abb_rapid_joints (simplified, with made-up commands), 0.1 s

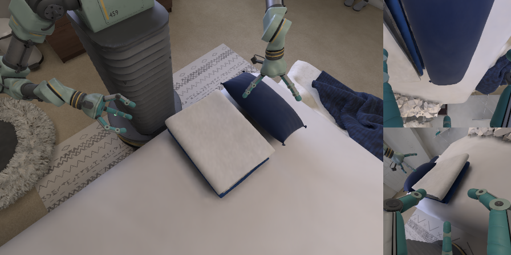R joints -23 45 7 141 -135 46 -54, 388 -220 161, 74 58 -35, 10 -60 -79, 92, tips 0 -54 147, 46 26 146, -47 27 146. L joints 103 40 -122 83 100 -58 0, 659 285 163, 42 -2 -91, -41 89 -20, 142, tips 0 109 127, 96 -55 129, -96 -55 129. Torso joints 289. Camera 796 -296 778, -32 33 -89, 66 75 4
T_ROB_R: MoveAbsJ [-22.7,45.4,7.2,141.2,-135.1,45.6,-53.8], v10, fine, tool0;
T_ROB_R: g_MoveTo 91.5;
T_ROB_R: Set_thumb [0.0,-53.8,146.5];
T_ROB_R: Set_index [46.5,26.4,146.5];
T_ROB_R: Set_middle [-46.8,27.1,146.1];
T_ROB_L: MoveAbsJ [103.0,39.5,-121.5,83.2,100.4,-58.0,0.4], v10, fine, tool0;
T_ROB_L: g_MoveTo 142.1;
T_ROB_L: Set_thumb [0.0,108.6,127.2];
T_ROB_L: Set_index [95.6,-55.1,128.7];
T_ROB_L: Set_middle [-95.7,-55.3,128.8];
Set_torso [288.7];

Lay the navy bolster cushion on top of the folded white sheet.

T_ROB_R: MoveAbsJ [-22.8,45.4,7.2,141.2,-135.0,45.6,-53.9], v10, fine, tool0;
T_ROB_R: g_MoveTo 91.7;
T_ROB_R: Set_thumb [0.0,-53.2,146.6];
T_ROB_R: Set_index [46.4,26.3,146.4];
T_ROB_R: Set_middle [-46.5,26.8,146.1];
T_ROB_L: MoveAbsJ [98.0,38.0,-121.9,79.5,96.8,-52.6,-2.3], v200, fine, tool0;
T_ROB_L: Set_thumb [0.0,108.6,127.3];
T_ROB_L: Set_index [95.9,-55.2,128.4];
T_ROB_L: Set_middle [-96.0,-55.4,128.5];
